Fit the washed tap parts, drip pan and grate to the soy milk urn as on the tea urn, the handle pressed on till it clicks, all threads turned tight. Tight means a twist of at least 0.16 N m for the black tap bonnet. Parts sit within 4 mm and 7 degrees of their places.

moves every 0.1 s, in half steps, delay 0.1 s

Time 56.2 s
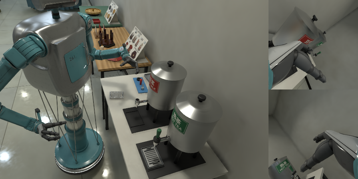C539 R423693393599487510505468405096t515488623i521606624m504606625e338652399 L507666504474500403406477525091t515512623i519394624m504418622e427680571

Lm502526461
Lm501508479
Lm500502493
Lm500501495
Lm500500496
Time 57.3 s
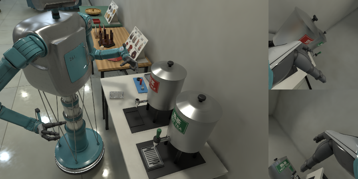C539 R423693393599487510505468405096t515488623i521606624m504606625e338652399 L509667506475502403406474523068t515511623i515400625m506457575e429679574

L542526549522486521500t500488501i500511500
L543530551525484522500t500490500i500510500
L540534549525482522500t500490500i500511500
L537536546525480522500t500490500i500511500
L532540543525480522500t500491500i500505500
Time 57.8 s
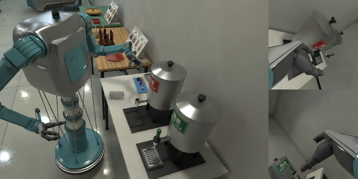C539 R423693393599487510505468405096t515488623i521606624m504606625e338652399 L520675518487518402412453503040t515493625i515420626m506457575e436675583

L527544540524480520500t500491500i500505500
L524546537526478518500t500491500
L520550536526478518500t500499499i500505499
L518552537525478516500t501488498i502516497m500500498
L516556535525476516500t500497500i500501500m501500500
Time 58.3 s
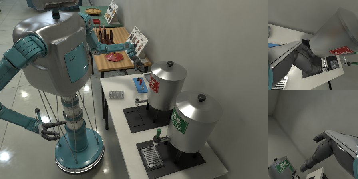C539 R423693393599487510505468405096t515488623i521606624m504606625e338652399 L527688529500538407424440475025t515483624i515428625m506457574e439672586

L511560534526476514500t500492499i500505499m500500499
L507560533528476511500t499502500i498492501m500500501
L503562534527476509500i499495501
L501564535527474507500
L499564535528474505500
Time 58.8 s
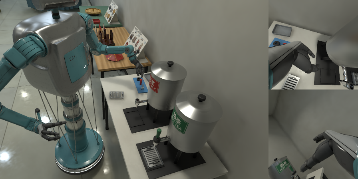C539 R423693393599487510505468405096t515488623i521606624m504606625e338652399 L530705539514559421439442446021t515478624i515428625m506457574e437674583

L497562536530476502500
L495562536531476498500
L494560541529478492500
L493558541530480490500
L492556546529482484500
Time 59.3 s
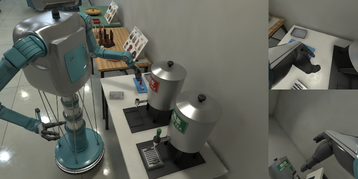C539 R423693393599487510505468405096t515488623i521606624m504606625e338652399 L530722550530577444453461421022t515479624i515428626m506457574e432677577

L493554550528484480500
L493550558526490474500
L493548564523498471500
L493548574519506470500
L497546580514512474500
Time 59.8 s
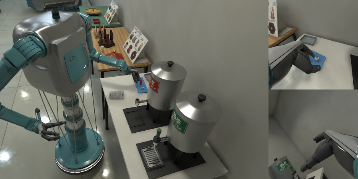C539 R423693393599487510505468405096t515488623i521606624m504606625e338652399 L528736566551579465455490411022t515479624i515428626m506457574e422679574

L508542560507512481500
L519532532504510491500
L516518512501506496500
hold
L501500502
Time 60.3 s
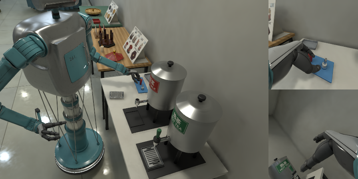C539 R423693393599487510505468405096t515488623i521606624m504606625e338652399 L531744577557574464446500416022t515479624i515428626m506457574e425678575

hold
hold
L512508492t500496501i500506500e517502493
L524516483500498500500e532506481
L532520479t500496500i500506499e538508471
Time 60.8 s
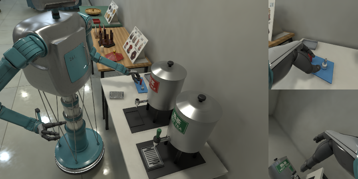C539 R422693393599487510505468405096t515488623i521606624m504606625e338652399 L533745576557574464447500415019t515477624i515430626m506457574e428679573

L532520481t500494500i500506500
L528518482i500505500
L525514485t500495500i500505500
L520510488t500495500i501506500
L514508490t500495500i501506500
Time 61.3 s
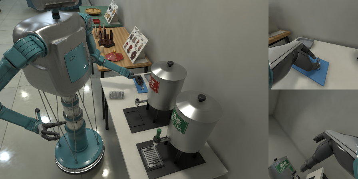C539 R423693393599487510505468405096t515488623i521606624m504606625e338652399 L540749571557574464447500415008t515471625i515438626m506457574e436680567

L507504494t500495500i501506500
Lt500495500i501506500
Lt500496499i500504499
Lt500490497i501510496m500500498
Lt501485494i502515493m500500497
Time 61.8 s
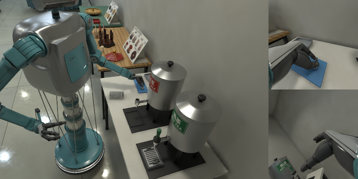C539 R423693393599487510505468405096t515488623i521606624m504606625e338652399 L542750570557574464447500415002t515466625i516443627m506457574e438680565

Lt502484494i503516493m500500497
L500498500t502483494i503517493m500500497
L501486502i503516494m500500497
L501472502m500500497
L501450498m500500497
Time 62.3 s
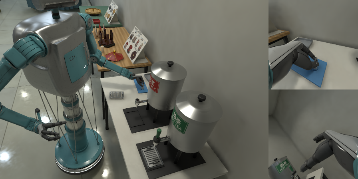C539 R423693393599487510505468405096t515488623i521606624m504606625e338652399 L542748570557574465447500415000t515465624i516444626m506456569e437680567

L501432489500504500500
L501416475500508500500m500500497
L502408462498510501500e485486545
L502404454498510501500m500500497e494486539
L503404449500510500500e502488531
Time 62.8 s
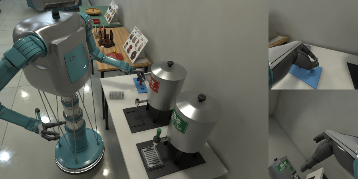C539 R423693393599487510505468405096t515488623i521606624m504606625e338652399 L542728564555574462443500418000t515465624i517444626m506456565e431677578

L501408444500510500500e507492519
L500414440500510500500t503483495m500499499e512496507
L496420433500510500500e515500496
L494426425500508500500e519504485
L492436415500508500500e521508471
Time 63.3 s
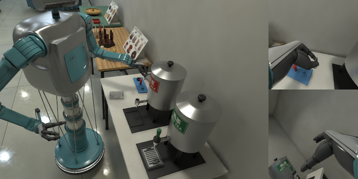C539 R423693393599487510505468405096t515488623i521606624m504606625e338652399 L541705548552574457436500423000t515465625i517444626m506455563e435677578

L488446410500508500500e523510461
L485454407498508501500e520512453
L485460405500506500500e520514445
L482468401500506500500e517512440
L477474399500506500500e514510436
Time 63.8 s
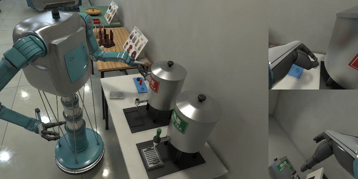C539 R423693393599487510505468405096t515488623i521606624m504606625e338652399 L538692523549574454432500427000t515465625i517444626m506455563e440680565

L472482398500506500500e517506448
L468490399498506501500e531498469
L467502401498506501500e532494475
L466512404e534492474
L466522404500504500500e540490473
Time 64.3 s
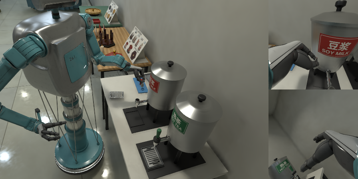C539 R423693393599487510505468405096t515488623i521606624m504606625e338652399 L530689496547574452428500430000t515465625i517444626m506455563e447679555

L470528411e543486474
L484534434e528490474
L497534457
L501522479
hold
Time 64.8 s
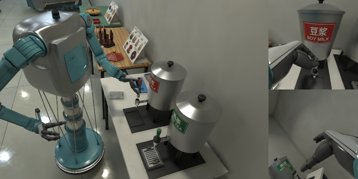C539 R423693393599487510505468405096t515488623i521606624m504606625e338652399 L525697478546574451428500431000t515465625i517444626m506455563e453678548

L500500500500502500500
hold
hold
L497506503
L496512507
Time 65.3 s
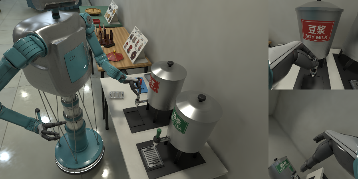C539 R423693393599487510505468405096t515488623i521606624m504606625e338652399 L525697478546574451427500432000t515465625i517444626m506455563e452678549

L496516507
L497516505
L498520501
L500524500
L500526500
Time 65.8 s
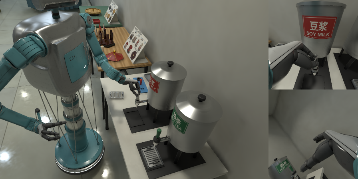C539 R423693393599487510505468405096t515488623i521606624m504606625e338652399 L524702479546574451427500432000t515465625i517444626m506455563e451678550

L500528500t504484494
L500526500
L500520500
L500510500
hold
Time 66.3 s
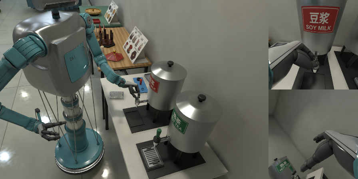C539 R423693393599487510505468405096t515488623i521606624m504606625e338652399 L524708479546574451427500432000t517465624i517444626m506455563e449679550

hold
L500502500t501488496i501513495
Lt500496499i500504499
Lt500501500i500499500
L498500501i501499500
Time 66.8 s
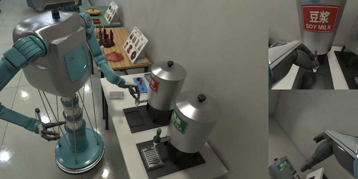C539 R423693393599487510505468405096t515488623i521606624m504606625e338652399 L524709479546574451427500432002t516466625i516443626m506455563e449679550

L493492506t500501500i500498500
L488480516t500502500i500498500e501500520
L485472535501502502500t500505500i499493500m500500502
L487472558503502505500t499510500i499489500m500501505
L495486580508502506500t499514500i499485500m500501504
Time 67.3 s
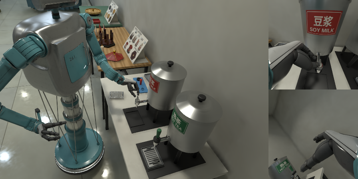C539 R423693393599487510505468405096t515488623i521606624m504606625e338652399 L521704487544575451426500432012t516472625i516435626m506456565e448679557

L507504594510504508500t499517500i499484500m500501507e501486579
L513516600513504509500t500518499i500483499e504478584
L515520602513504511500i500487499m500500505e503474580
L517520601513504511500t500507500e502470576
L516522599513502511500m500500502e503466574
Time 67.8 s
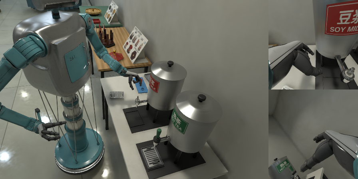C539 R423693393599487510505468405096t515488623i521606624m504606625e338652399 L523707513536584459424501435044t515494624i515413625m506457573e448673579

L516522599513502511500
L515524600516504512500
L515526600516504512500
L515526600515504510500e503454557
L515528600515504510500e504452553
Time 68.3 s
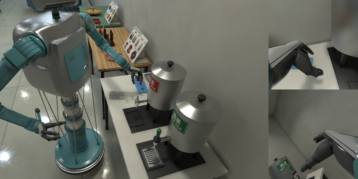C539 R423693393599487510505468405096t515488623i521606624m504606625e338652399 L527714540526592469422501438045t515495625i515412625m506457574e449662595

L514530598513504511500e504456546
L514530598514504513500
L514530598516504512500
L514530598515504510500
L514532596515504510500
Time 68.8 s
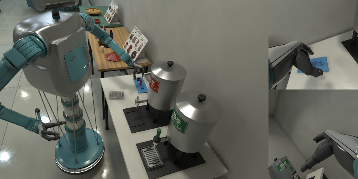C539 R423693393599487510505468405096t515488623i521606624m504606625e338652399 L530723566515597481419501441045t515495625i515412625m506457574e450652605

L514532598513504511500
L514534598513504511500
L514536596513504511500e514484505
L515538593513502509500e516492498
L514544589513502509500
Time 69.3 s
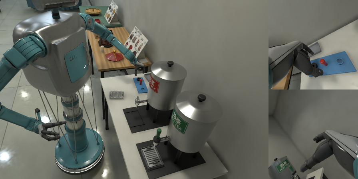C539 R423693393599487510505468405096t515488623i521606624m504606625e338652399 L533731590505600492417499444045t515495625i515412625m506457574e452648608

L511548580513504509500
L507546558510504506500
L505540534
L502526514502500501500
hold
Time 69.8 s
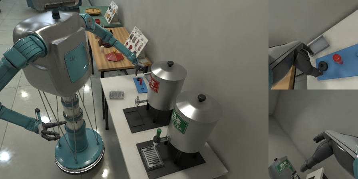C539 R423693393599487510505468405096t515488623i521606624m504606625e338652399 L535743606499600499416499446045t515495625i515412625m506457574e456652602

hold
hold
L498516501t500496500i500506500
L496534499501500498500
L496544499i500506500
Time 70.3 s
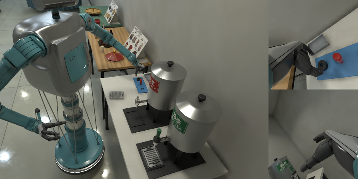C539 R423693393599487510505468405096t515488623i521606624m504606625e338652399 L535746606500600500416500446040t515492625i515417625m506457574e456655600

L498544501t500497500i500506500
L498540501t500497500i500505500
L499534498t500497500i500505500
L499526498t500497500i500505500
L500518500t500496500i500504500
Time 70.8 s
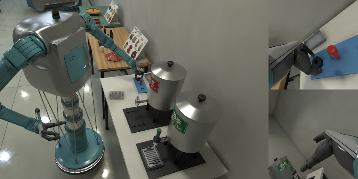C539 R423693393599487510505468405096t515488623i521606624m504606625e338652399 L535756606500600500416500446032t515488625i515425625m506457574e459661591

L500510500t500496500i500504500
Lt500496500i500504500
Lt500495500i500504500
Lt500495500i500504500
Lt500499500i500501500
Lt500494499i500506499m500500499
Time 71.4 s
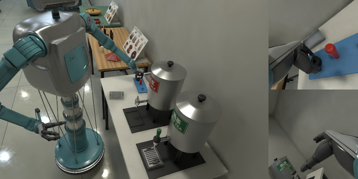C539 R423693393599487510505468405096t515488623i521606624m504606625e338652399 L535757606500600500416500446025t515483625i515429625m506457574e459661590

Lt501488498i502512497m500500497
Lt501484497i502515496
Lm500500497
Lt501483497i502516496m500500497
L500494500m500500497
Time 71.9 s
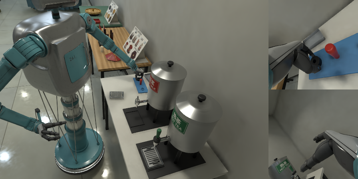C539 R423693393599487510505468405096t515488623i521606624m504606625e338652399 L535757606500600500416500446022t515481624i516431625m507457570e459661590

L500482500m500500497
L499464498m500500497
L497446488500504500500
L492432469500508500500m500500497e476456558
L487428443500512500500e480454555
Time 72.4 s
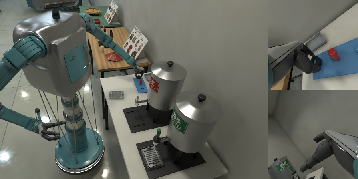C539 R423693393599487510505468405096t515488623i521606624m504606625e338652399 L534748604501600500415501447022t515481625i516431625m507457566e456658597

L482428426500514500500e485458543
L480432418500514500500m500499498e490464534
L481434416498516501500
L481438414499516502500
L480440412501516502500
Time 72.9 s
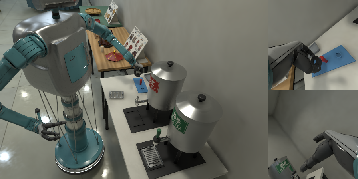C539 R423693393599487510505468405096t515488623i521606624m504606625e338652399 L529728582501600500409501460023t515481625i516431625m507456563e452646609

L479446408500516500500
L477450407498518501500
L476454405499518502500
L478458402501516502500
L477464401500516500500
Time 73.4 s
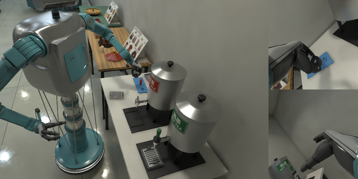C539 R423693393599487510505468405096t515488623i521606624m504606625e338652399 L523715557501600501403501474023t515481625i516431625m507456563e454648606

L477468401500516500500e520530466
L477472399500516500500
L479472398500516500500
L481474398498516501500
L484474396498516501500
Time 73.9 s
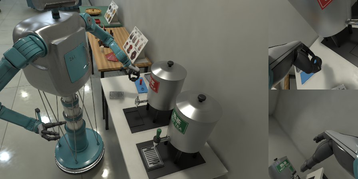C539 R423693393599487510505468405096t515488623i521606624m504606625e338652399 L517707530501600500401501488023t515481625i516431625m507456563e460658594

L490472395500516500500
L499472397501514502500e540526419
L505472397501514502500e542516416
L514472397500514500500t502483496i501515496m500499500e541510412
L522472399498514499500e540502410
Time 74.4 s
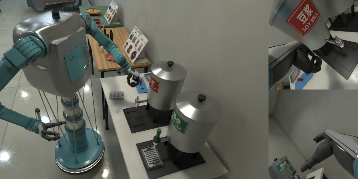C539 R423693393599487510505468405096t515488623i521606624m504606625e338652399 L517700503500600501400500502023t515481625i516431625m507455563e469664572

L531474400498512501500
L534480404500512500500
L531492417500510500500
L523508440499506498500
L513516465498504499500
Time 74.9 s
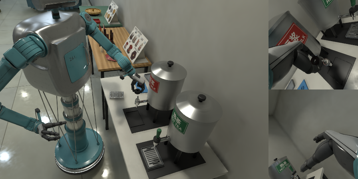C539 R423693393599487510505468405096t515488623i521606624m504606625e338652399 L525696481500600501401500511023t516481624i515431625m507455563e476663554

L507510486
L501504498
hold
hold
L496506499
L494514500
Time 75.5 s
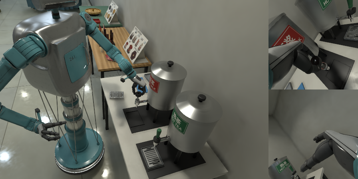C539 R423693393599487510505468405096t515488623i521606624m504606625e338652399 L526698478501600500401501512023t516481624i515431625m507455563e476663550

L496518499502500501500
L498518499
L499520498500500500500
L500526500
L500530500t500484497
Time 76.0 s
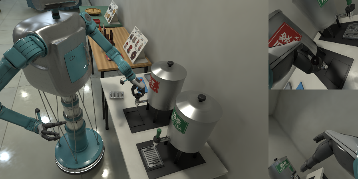C539 R423693393599487510505468405096t515488623i521606624m504606625e338652399 L525703478500600500401500512023t516481624i515431625m507455563e475664549

L500530500
L500526500
L500522500
L500512500
hold
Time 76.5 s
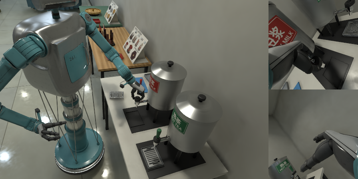C539 R423693393599487510505468405096t515488623i521606624m504606625e338652399 L525709478500600500401500512022t515480624i515431625m507455563e473665549

hold
L498508501500544500500e515486539
L498508499500588500500e529470569
L498508501500606500500e534458572
L498508501500600500500
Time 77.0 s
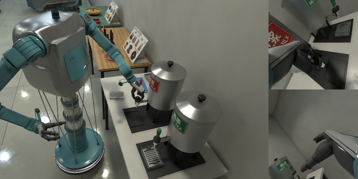C539 R422693393599487510505468405096t515488623i521606624m504606625e338652399 L525709478500600501413500550022t515480624i515431625m507455563e478660559

L500506500498564501500
L502506499498526501500
hold
hold
L500508500t500488498i502511497
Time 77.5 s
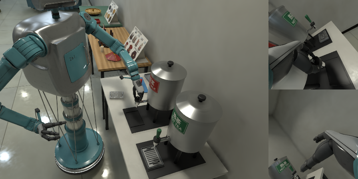C539 R422693393599487510505468405096t515488623i521606624m504606625e338652399 L525709478500600500438500579023t516481624i515432625m507455563e481656563

Lt500496499i501504499
Lt500501500i500499500
L504508499t500501500i500499500
L526504495t500501500i500498500
L548496487t500501500i500498500
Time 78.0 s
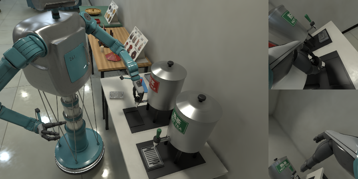C539 R422693393599487510505468405096t515488623i521606624m504606625e338652399 L526711477500600501438499579029t516487624i515430625m507455563e482656562

L553494475t499501500i500493500m500501502
L541494460t499494500i500493500m500501505
L515494448t502489500m500500506
L488496447t507487501m500500506
L462498460t511490501i500499501m500500506
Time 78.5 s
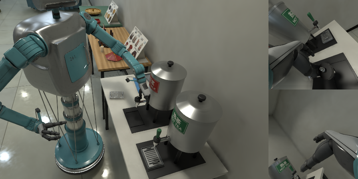C539 R423693393599487510505468405096t515488623i521606624m504606625e338652399 L535710471500600501439500579035t505489623i515422625m507456568e485653553

L447500479t514496501m500501505
L451504511t511503501
L466504534t507506501
L489502544t501506501
L512504544t496507500
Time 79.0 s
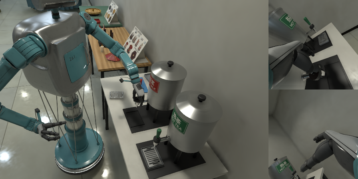C539 R422693393599487510505468405096t515488623i521606624m504606625e338652399 L524710472500600500438500579028t523482624i515422626m507457574e481657558

L534502532t493506500
L548500516t492504500
L552498492t491498500
L541498468t490490500
L517496450t494485500
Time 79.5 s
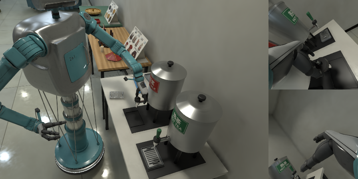C539 R423693393599487510505468405096t515488623i521606624m504606625e338652399 L534711475500600501438499578045t511499624i515422626m507457574e484654556

L489496445t501483500e506498461
L464498460t507486500e497504482
L451498478t513492501
L450500507t513502501
L463504533t508507501
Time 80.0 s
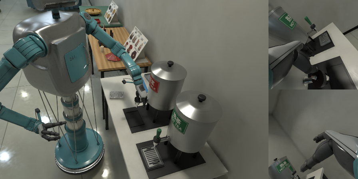C539 R422693392599487510505468405096t515488623i521606624m504606625e338652399 L527710467500600500439500579021t514475623i515422626m507457574e483655553

L489506544t505510501
L513504546t500512502
L533504537t496511501
L549504520t493509501
L553506496
